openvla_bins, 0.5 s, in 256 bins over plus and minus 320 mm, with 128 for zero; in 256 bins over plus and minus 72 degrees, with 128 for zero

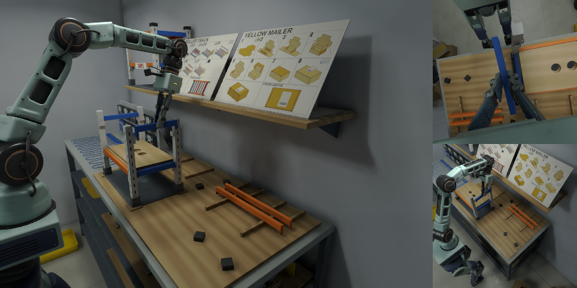R -218 -81 957, -24 97 7, -68 -22 70, 13. Base. Camera 568, 1 -95 -30

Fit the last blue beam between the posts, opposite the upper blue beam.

127 129 130 128 128 128 0 128 128 128
